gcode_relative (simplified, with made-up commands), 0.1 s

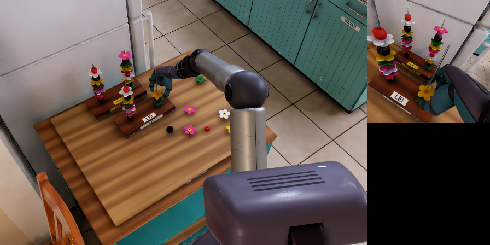R 674 -118 105, -3 37 -93, 98 18 4, 25, tips 15 18 124, 15 72 125, 7 44 66, -10 41 60, -21 41 54. Base. Camera -91 335 1141, 47 -35 -81, -58 -82 2

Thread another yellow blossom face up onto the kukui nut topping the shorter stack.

G91 G1 X-3.2 Y-10.7 Z5.4 A0.0 B0.0 C0.0 S37.3
M100 (thumb) 0.0 -5.8 0.0
M100 (index) 0.0 6.9 0.0
M100 (middle) 0.0 0.0 3.6
M100 (ring) 0.1 -0.1 2.1
M100 (little) -0.8 -0.2 1.3
